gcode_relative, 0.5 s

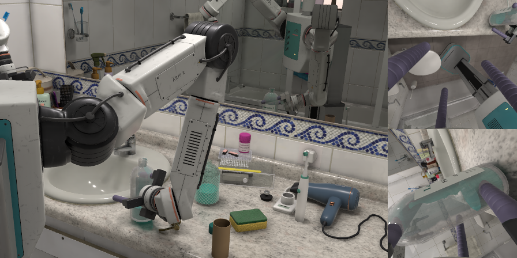R 413 -399 941, 92 25 -31, -13 -54 -83, 100. L 566 -96 1138, -22 -21 -95, -54 -79 30, 116. Camera -753 -169 1551, 89 -31 -33, -32 -95 4

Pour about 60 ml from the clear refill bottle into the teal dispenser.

T1 G91 G1 X0.5 Y0.5 Z-6.7 A-0.3 B-0.3 C0.0 S116.0
T2 G91 G1 X-0.1 Y0.5 Z0.1
